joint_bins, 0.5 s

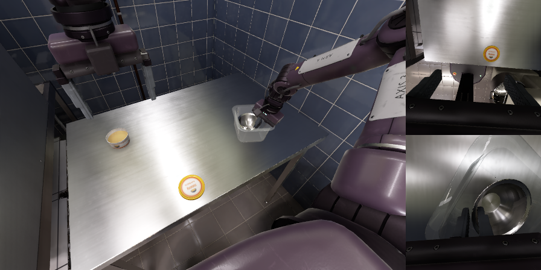R joints -38 128 -8 89 -25 26 19, 481 -527 62, 18 4 -98, 96 21 18, 14. L joints 151 -4 -119 77 -77 66 162, 443 -40 400, 0 0 -100, 0 -100 0, 110. Torso joints 791. Camera 126 -43 601, 59 -33 -73, -49 -87 0

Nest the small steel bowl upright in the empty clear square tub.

118 127 132 125 133 125 129 1 128 128 128 127 128 128 128 255 128
